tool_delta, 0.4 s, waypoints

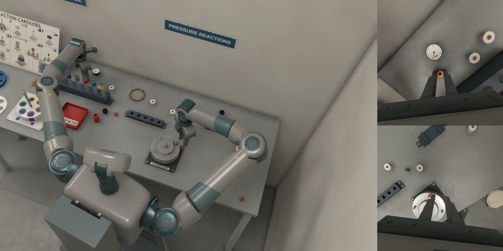R 68 1473 909, -1 100 0, 45 0 -89, 32. L -499 1610 1401, 0 100 0, 59 0 -80, 21. Base. Camera 1623, 5 83 56, 100 -6 0

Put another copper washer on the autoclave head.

R542587518500500540500 L501510468500500500492 B500500500
